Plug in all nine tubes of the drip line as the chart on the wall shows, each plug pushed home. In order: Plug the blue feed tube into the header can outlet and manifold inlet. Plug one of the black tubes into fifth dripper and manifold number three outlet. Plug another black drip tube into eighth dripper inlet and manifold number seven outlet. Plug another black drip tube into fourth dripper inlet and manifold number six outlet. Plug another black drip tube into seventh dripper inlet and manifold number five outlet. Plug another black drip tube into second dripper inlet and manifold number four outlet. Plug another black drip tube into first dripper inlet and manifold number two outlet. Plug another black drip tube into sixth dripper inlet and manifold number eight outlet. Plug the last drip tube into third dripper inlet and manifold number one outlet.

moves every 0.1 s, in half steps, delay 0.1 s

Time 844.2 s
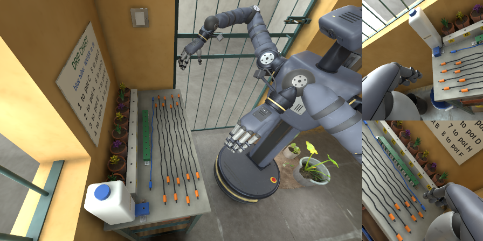C549 R523619459500600500414500449096t515488623i521606624m504606625r487607622l472604602e608570519 L557609329500600500586500551096t515512623i521394624m504394625r487393622l472396602e632582284

hold
Lm500502500
Li498500500m500519499r500511501l500502501
Li496500500m500544485r500542494l502524507
Li495500500m501554462r502563467l506554496
Lm502539457r503549448l507560468
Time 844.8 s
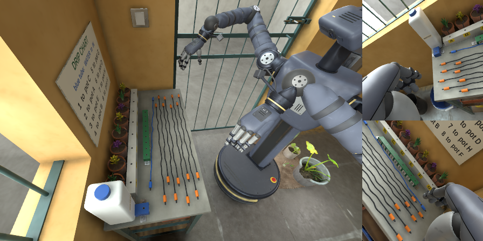C549 R523619459500600500414500449096t515488623i521606624m504606625r487607622l472604602e608570519 L557609329500600500586500551085t515512623i518395624m504430616r487425619l473413608e632582284

Li498500500m502516471r502521458l505536455
Lm501504488l501510466
Lm500501494
Lm500500495r500500498l500498495
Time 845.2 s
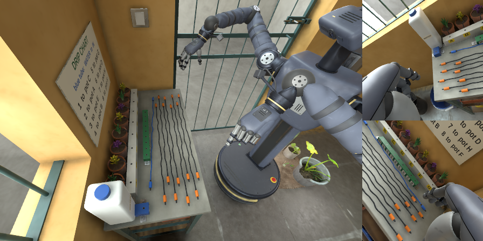C549 R523619459500600500414500449096t515488623i521606624m504606625r487607622l472604602e608570519 L557609329500600500586500551072t515512623i515395624m506456578r490461570l478462564e632582284

Rm500498500 Lr500500498l500499497
Ri498500500m500481499r500489501l500498501 Lr500500498l501500498
Ri496500500m500456485r500458494l502476507 Lr500500498
Ri495500500m502446462r502437467l506446496
